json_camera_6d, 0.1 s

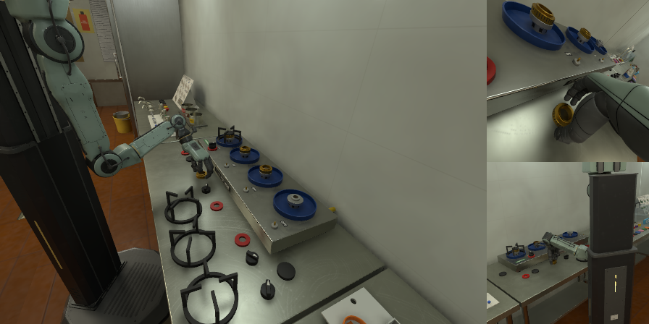R -209 49 1087, -5 87 48, 83 31 -47, 66, tips 19 13 149, 31 98 150, 9 98 150, -13 48 80. Base. Camera 603, 4 -87 -48
{"arm": {"position": [-0.209, 0.049, 1.087], "rotation": [0.560, -0.378, 0.738, 0.827, 0.307, -0.470], "gripper": 0.066, "thumb": [0.019, 0.013, 0.149], "index": [0.031, 0.098, 0.150], "middle": [0.009, 0.098, 0.150], "ring": [-0.013, 0.048, 0.080]}, "base": [0.000, 0.000, 0.000]}

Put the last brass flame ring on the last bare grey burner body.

{"arm": {"position": [-0.209, 0.054, 1.090], "rotation": [0.558, -0.381, 0.737, 0.828, 0.305, -0.470], "gripper": 0.058, "thumb": [0.019, 0.017, 0.149], "index": [0.031, 0.093, 0.150], "middle": [0.009, 0.093, 0.150], "ring": [-0.013, 0.048, 0.080]}, "base": [0.000, 0.000, 0.000]}
